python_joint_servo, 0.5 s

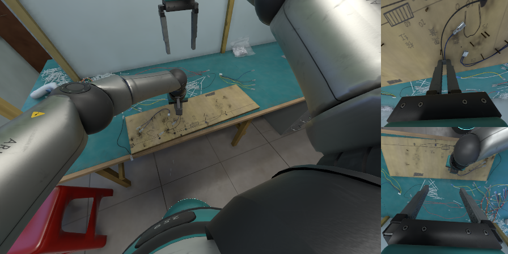R joints 103 24 -86 51 94 -104 29, 532 -170 1036, 0 0 -100, 0 100 0, 80. L joints 78 -12 -107 47 73 -60 59, 515 -132 766, 33 -6 -94, 16 99 0, 9. Torso joints 188. Camera 78 -27 1228, 55 -21 -81, -37 -93 0
right.servo_j([1.798, 0.411, -1.504, 0.896, 1.637, -1.823, 0.501])
right.gripper.move(0.080)
left.servo_j([1.366, -0.216, -1.871, 0.826, 1.282, -1.051, 1.035])
left.gripper.move(0.009)
torso.move(0.188)

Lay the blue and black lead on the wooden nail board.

left.servo_j([1.365, -0.217, -1.871, 0.825, 1.281, -1.051, 1.034])
left.gripper.move(0.024)
